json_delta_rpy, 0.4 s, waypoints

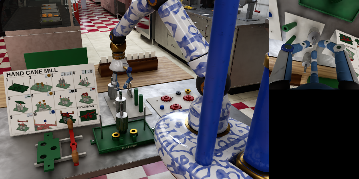R 529 92 169, 0 0 -100, 50 87 0, 27, tips 0 -21 146, 19 11 146, -19 11 147. Base. Camera -417 630 689, 75 -49 -44, -55 -83 -1

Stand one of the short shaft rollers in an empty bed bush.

{"arm": {"position": {"x": 0.4, "y": 0.3, "z": -33.7}, "rotation": {"roll": 0.0, "pitch": -0.1, "yaw": 0.0}, "grip": 0.17, "thumb": {"thumb_x": 0.0, "thumb_y": 2.0, "thumb_z": 1.0}, "index": {"index_x": -1.0, "index_y": -1.0, "index_z": 1.0}, "middle": {"middle_x": 3.0, "middle_y": -2.0, "middle_z": 0.0}}, "base": {"forward": 0.1, "left": 0.1, "turn_left": 0.0}}
